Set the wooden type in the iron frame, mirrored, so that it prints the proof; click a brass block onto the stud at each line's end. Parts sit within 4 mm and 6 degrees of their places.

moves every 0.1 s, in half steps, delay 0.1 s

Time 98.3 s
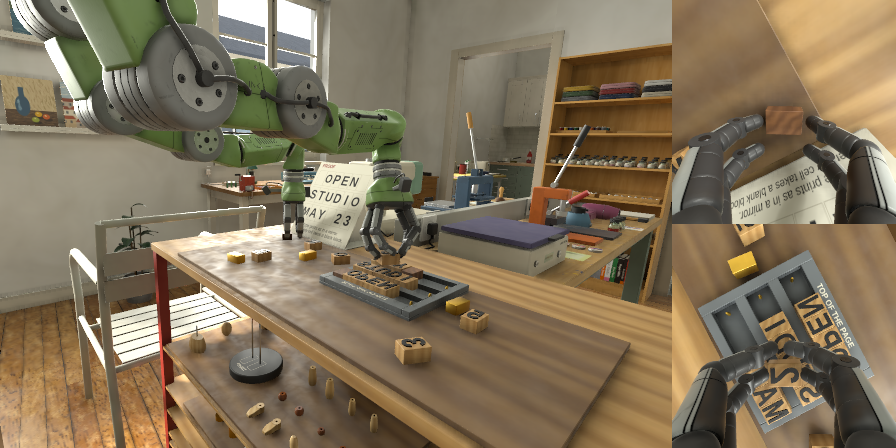C512 R538553435510595470406499465005t518487642i518508641m482526646r482475646e486488391 L474565525500600500483500598046t519531647i518469647m482469647r482531647e426501464

R571508484503450499500
R548508491502466496500
R526506496502482496500
L499498497
hold
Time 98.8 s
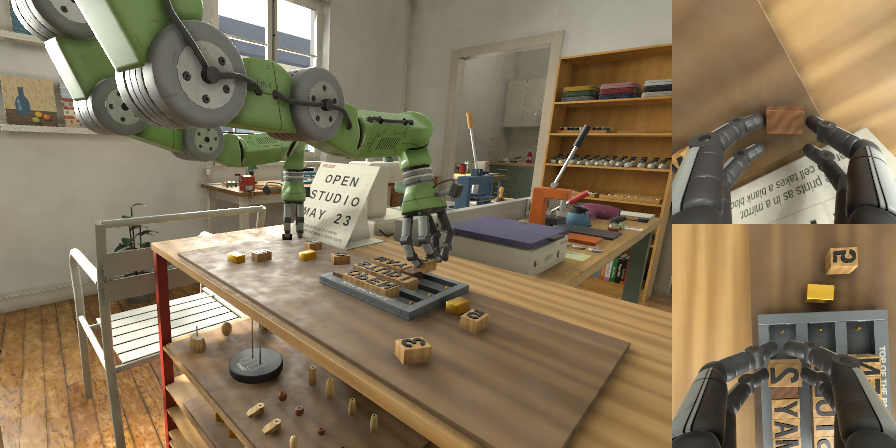C512 R555555432521595477427499432005t518487642i518508641m482526646r482475646e491489388 L474565524500600500483500598046t519531647i518469647m482469647r482531647e426501464

hold
hold
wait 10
R499500497
R499506497
R499512497
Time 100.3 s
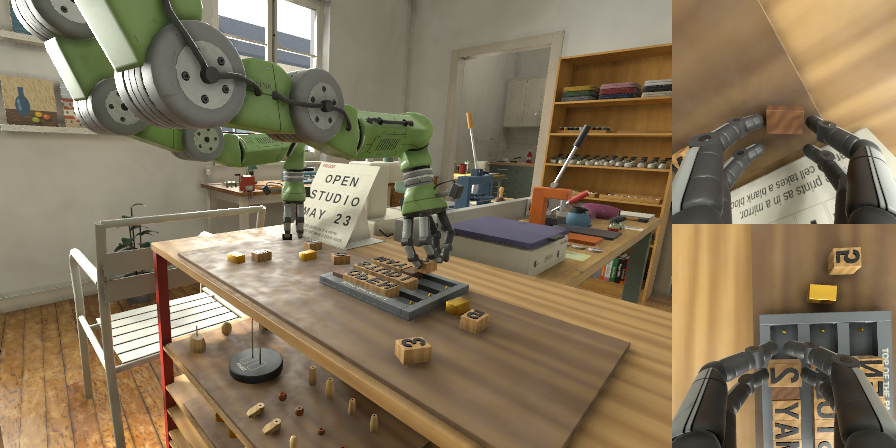C512 R555556432521595477427500432005t518487642i518508641m482526646r482475646e491489388 L474565524500600500483500598046t519531647i518469647m482469647r482531647e426501464

R499514497
R499514497
R499512497
R499512497
R498510499
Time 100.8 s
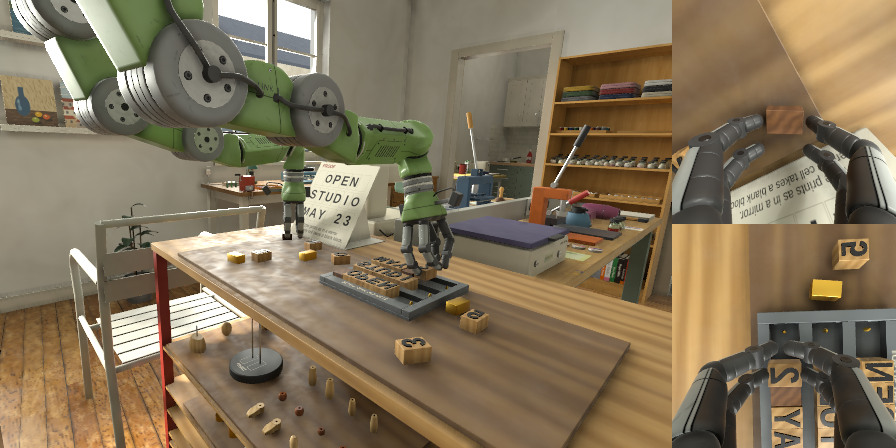C512 R555559432521595477427500432005t518487642i518508641m482526646r482475646e491490388 L474565524500600500483500598046t519531647i518469647m482469647r482531647e426501464

R496504500
R495500502
R495498502
hold
hold
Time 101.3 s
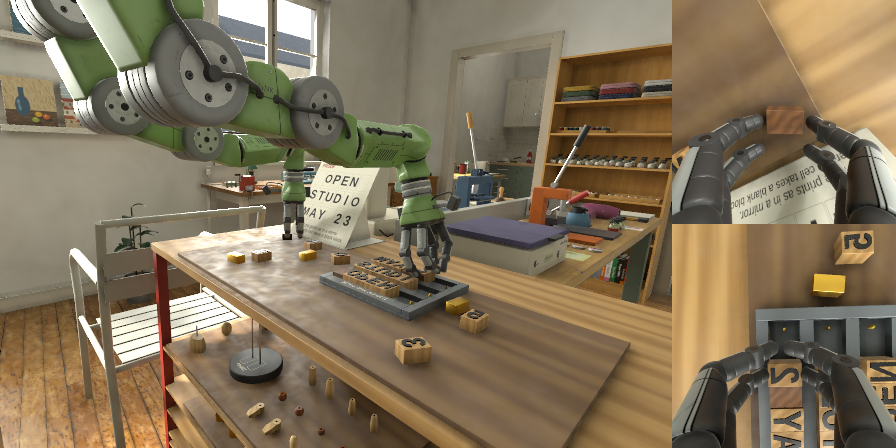C512 R555561433521595477427500432005t518487642i518508641m482526646r482475646e491491389 L474565524500600500483500598046t519531647i518469647m482469647r482531647e426501464

hold
hold
hold
R496498498
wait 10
Rt500499501i500501500m500482494r500518494 Lt500494500i500505500m500505500r500495500
R496500498t500494502i500508502m500490497r500510497 L498500499t500489500i500511500m500511500r500489500
Rt500487504i500518505m500499500r500500499 Lt500487500i500512500m500512500r500488500
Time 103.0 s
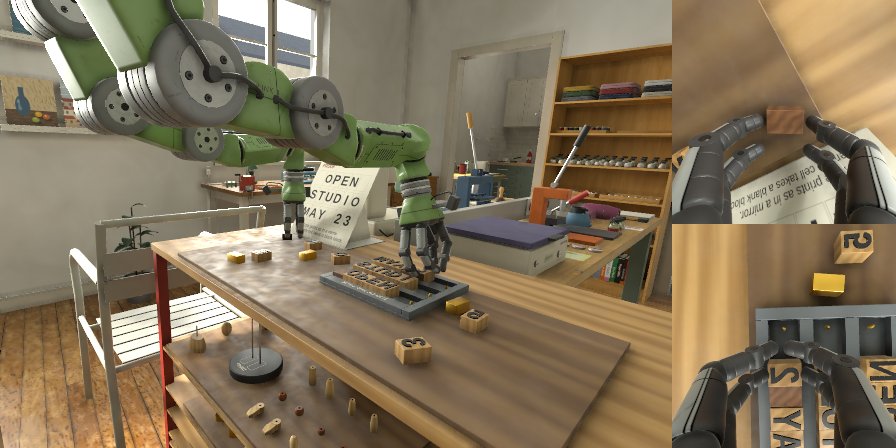C512 R555561433521595477427500432005t518486642i518508641m482526646r482475646e491491389 L474565524500600500483500598044t519530647i518470647m482470647r482530647e426501464

Rt500486503i500520505m500503500r500496500 Lt500498499i500502499m500501499r500498499
R498496499m500504500r500496500 Lt500494497i500510497m500504498r500495498
R499492497r500496501 Lt500489495i500518493m500511495r500489495
R499476497r500498500 Lt500485495i500522493m500516494r500485494
R498464495 L499494497i500521493m500511496
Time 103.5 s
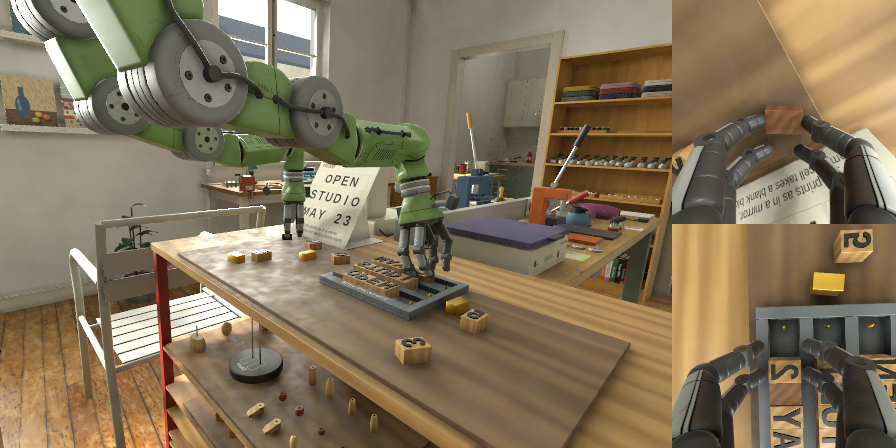C512 R554561433521595477427500432041t518471646i518528647m482530646r482471647e491491389 L474566525500600500483500598035t519525647i518474647m482483644r482517645e426501464

R497468488502502501500m500499500r500501500 L500480496t500484495i500523493m500507498r500493498
R493484477505504504500 L502462492m500503500r500497500
R487494461509508509500 L513448471502506501500
R483498446512510512500 L527448442500514500500
R480498438516512514500 L540466417500520500500
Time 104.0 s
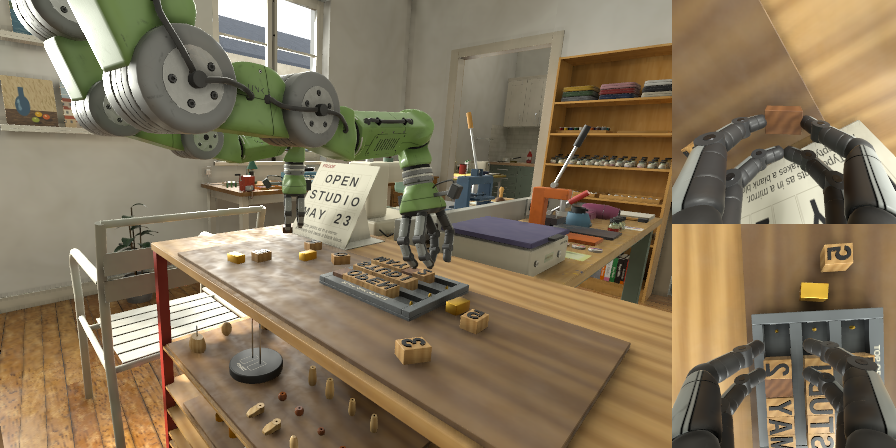C512 R553555429517597480425500434042t518471646i518529647m482529646r482471647e489491384 L476559522500600500484500599034t519524647i518474647m482493641r482507641e426499462

R479500435517514515500 L549484404500522500500
R479502435516514512500 L552496396499524502500
R479502435516514512500 L553500399499524502500
R476502436516512512500 L552500401500524500500
R476502436518512513500 L550500400498524499500
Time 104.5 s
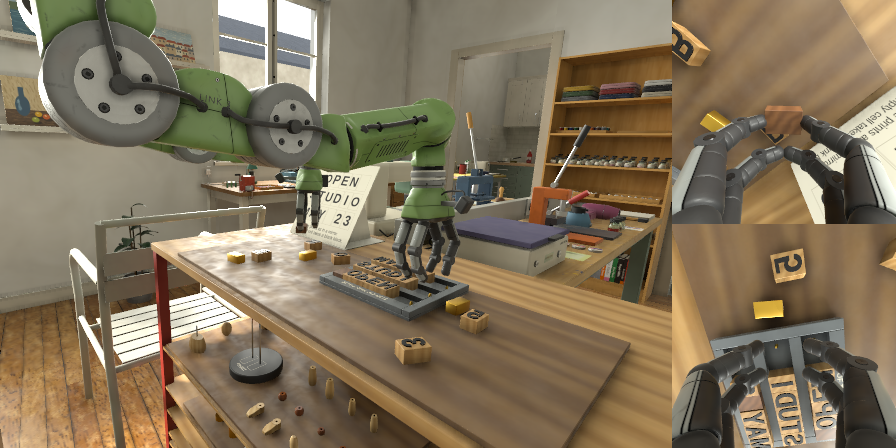C512 R547555412504600495417501444042t518471646i518529647m482529646r482471647e484497368 L489554497500600501505499600034t519524647i518474647m482493642r482507641e429501450

R476500436518514513500 L551498398498524499500e521496464
R477496435516514512500 L551498398498524499500e523494464
R476496436517514510500 L551498398498524499500e525496465
R476498436519514511500 L550500400498524499500e528498467
R476496436519512511500 L550498400500524500500e531494466
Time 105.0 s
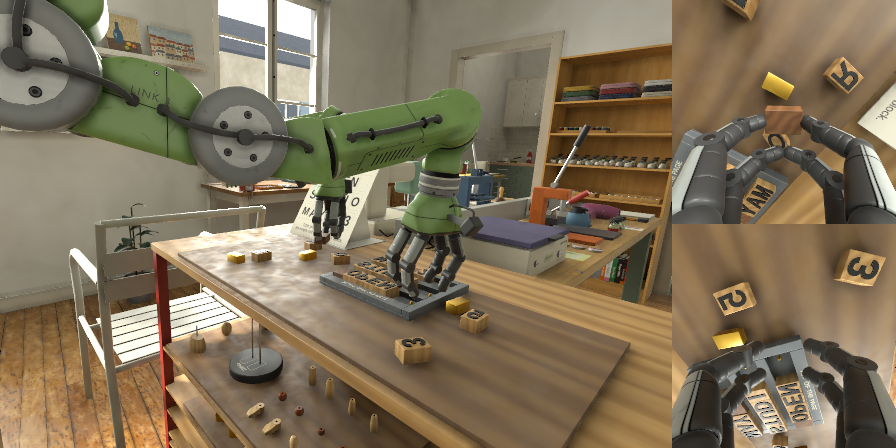C512 R541555395494599513411500455042t518471646i518529647m482529646r482471647e475501353 L504554470500600500528500596034t519524647i518474647m482493642r482507641e434501439

R476496438518512508500 L550498400500524500500e534490465
R476498438518514508500 L550500400499524497500e536488466
R476502438520514509500 L550498402499524497500
R477506441519512507500 L550498402498524499500
R479510446515510505500 L550498400498524499500
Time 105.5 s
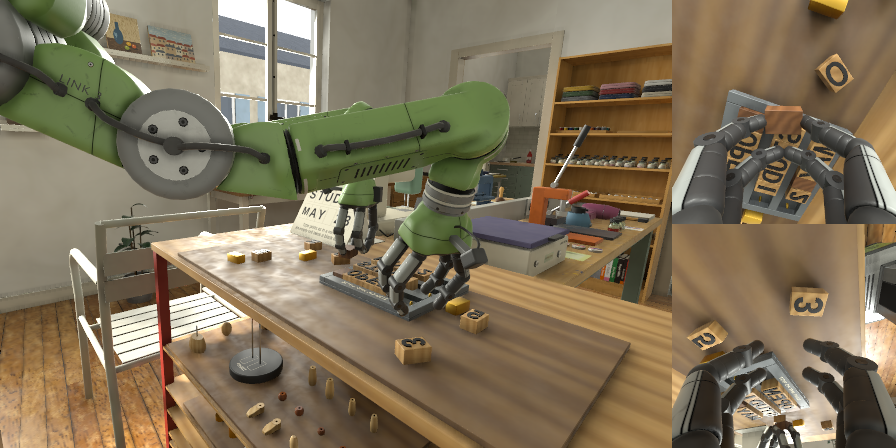C512 R535555379489594532406500467042t518471646i518529647m482529646r482471647e466503344 L519555443500600501549500587034t519524647i518474647m482493642r482507641e443498429

R484512462511508505500 L552498401499524497500
R489510477507504503500 L551498403499524497500
R492506490504502502500 L547502407498522499500
L543504416499520497500
L531508437499514497500
